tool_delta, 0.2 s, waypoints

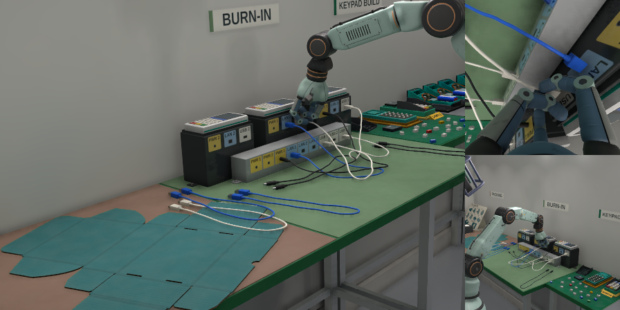R 198 440 1838, -19 96 20, -68 -28 68, 14, tips 0 28 99, 8 -2 127, -9 -2 127. Base. Camera 1338, -2 27 96, 100 6 0

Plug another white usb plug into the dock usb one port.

R500494497500500500486t500499499i494500497m505501497
